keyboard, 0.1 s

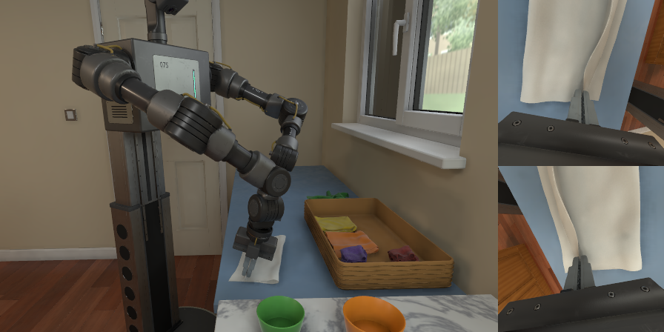R -15 480 771, -25 96 14, 95 27 -16, 2. L 30 479 1008, -28 96 -5, -95 -27 16, 2. Base. Camera 1299, 0 22 98, 100 2 0

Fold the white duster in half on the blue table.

R> k1 l4 x2 L> f1 k1 l3 x2
